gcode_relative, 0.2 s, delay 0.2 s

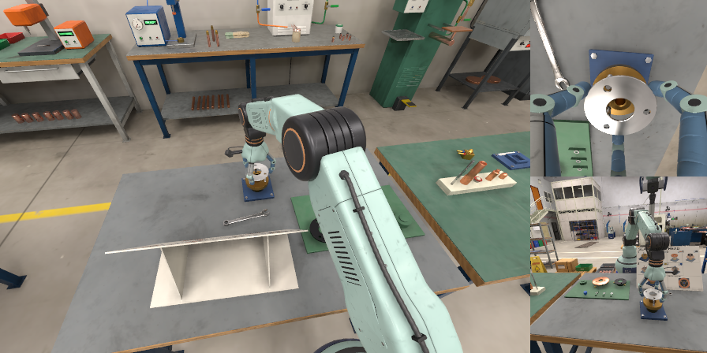R 624 122 960, 1 -1 -100, 89 -46 2, 84, tips 0 -47 146, 43 25 147, -46 25 147. Base. Camera 49 195 1551, 67 -13 -73, -18 -98 0

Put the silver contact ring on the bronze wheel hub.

G91 G1 X0.2 Y0.0 Z-9.2 A0.0 B0.0 C0.0 S68.6
